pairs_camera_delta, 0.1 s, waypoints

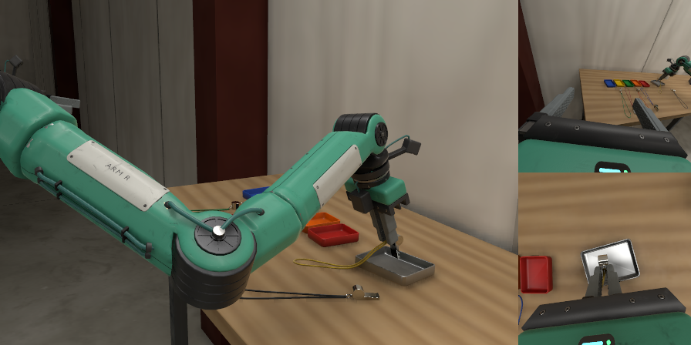R 234 114 1046, 31 86 41, 53 20 -83, 11. L -472 -166 1441, 98 13 17, 14 24 -96, 110. Camera 436, 0 -97 -25

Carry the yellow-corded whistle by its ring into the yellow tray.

R: position x=-8 y=-43 z=+16 rotation rx=+8.1 ry=+2.4 rz=-10.3 grip=-11 | L: position x=+0 y=+0 z=+0 rotation rx=+0.0 ry=+0.0 rz=-0.1
